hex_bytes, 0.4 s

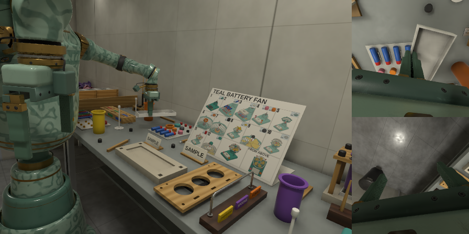R -208 147 352, 0 100 0, 4 0 100, 110. L -115 292 1112, 0 100 0, -41 1 91, 2. Base. Camera 395, 2 26 96, 100 -7 0

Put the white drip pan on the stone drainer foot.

8008008008008008000009BB4456D77FE7FEBA8FFA800800800
